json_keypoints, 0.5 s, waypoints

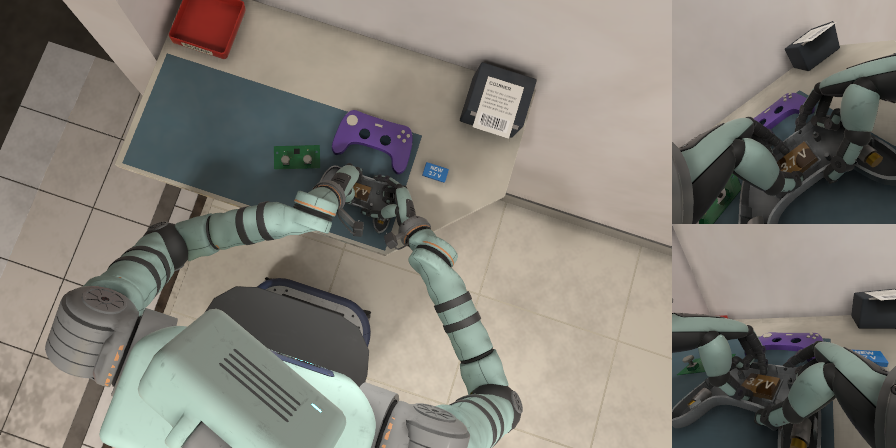R 418 -68 17, 2 80 -60, 100 -2 0, 41, tips 14 3 105, 13 77 105, 5 38 53. L 420 -30 16, 3 -23 -97, -100 0 -3, 16, tips 13 -20 104, 13 -60 105, 5 -37 62. Base. Camera 149 -66 1204, 16 4 -99, 31 -95 1
{"right": {"points": [415.6, -163.3, 88.7, 387.4, -66.8, 16.4, 448.9, -68.2, 16.7], "thumb": [13.6, 3.2, 104.9], "index": [13.0, 76.9, 105.5], "middle": [5.1, 37.7, 53.0]}, "left": {"points": [416.8, -2.8, 133.1, 401.9, -29.9, 15.7, 438.1, -30.1, 16.8], "thumb": [12.9, -19.6, 104.1], "index": [13.0, -60.3, 105.2], "middle": [5.3, -36.6, 62.4]}, "base": [0.0, 0.0, 0.000]}

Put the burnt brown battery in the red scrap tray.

{"right": {"points": [417.1, -162.7, 88.1, 395.2, -66.8, 15.6, 441.8, -67.8, 15.2], "thumb": [14.4, 34.6, 100.7], "index": [15.0, 44.8, 101.5], "middle": [5.1, 37.7, 52.9]}, "left": {"points": [417.2, -2.7, 130.4, 410.1, -29.8, 13.2, 430.1, -30.0, 13.8], "thumb": [16.2, -51.3, 91.0], "index": [17.1, -28.8, 91.9], "middle": [5.3, -36.7, 57.9]}, "base": [1.0, -0.1, 0.001]}
